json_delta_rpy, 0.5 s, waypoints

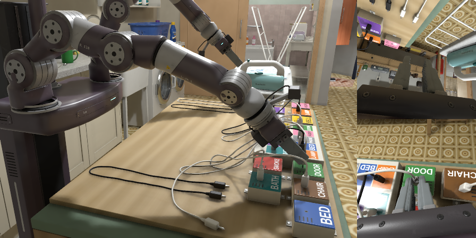R 759 -149 77, 69 19 -70, 27 -96 1, 12. L 526 446 193, 67 19 -71, -29 96 -2, 26. Base. Camera 701 -860 390, -30 90 -32, 95 32 0

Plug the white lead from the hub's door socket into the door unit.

{"right": {"position": {"x": 1.2, "y": 0.1, "z": -18.3}, "rotation": {"roll": -0.4, "pitch": 1.5, "yaw": 0.1}, "grip": 0.00}, "left": {"position": {"x": 0.1, "y": -0.2, "z": -0.2}, "rotation": {"roll": 0.0, "pitch": 0.1, "yaw": 0.0}}, "base": {"forward": 0.1, "left": -0.1, "turn_left": 0.0}}
